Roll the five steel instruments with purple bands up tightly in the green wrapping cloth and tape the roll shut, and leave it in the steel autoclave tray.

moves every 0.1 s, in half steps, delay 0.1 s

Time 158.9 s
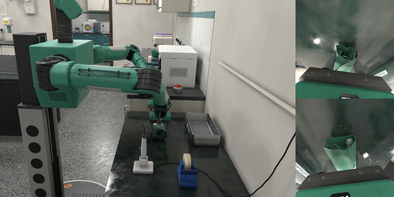C519 R522661568499596529400500494068e502563473 L521661603502591460600500506054e473568694

L498498498
hold
hold
R496496499
R502486500 L505488497
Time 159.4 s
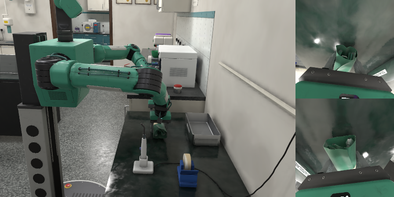C519 R522661568499596529400500494068e502563473 L521660603502591460600500506054e473568694

R514470499 L517472497
R535458498502500498500 L537458497
R553452500501500496500 L556452496500500498500
R569450499501502494500 L574450495499502494500e524486478
R580450498501502492500 L586452496499504492500e529484473
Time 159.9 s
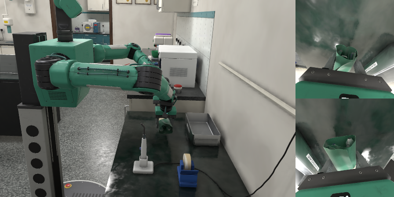C519 R531652568500596529400502495068e502560472 L530652603503592460600499505054e475566693

R586454498502504490500e503490517 L594454495500504490500e533492465
R589456500502504490500e504492523 L596458495500502488500e533498463
R591462501500502490500e505502527 L598466496500502488500e540500459
R594476499500504488500e506514534 L601478494500504488500e542506449
R596490499502504488500e507524540 L603490493500504490500e543514445
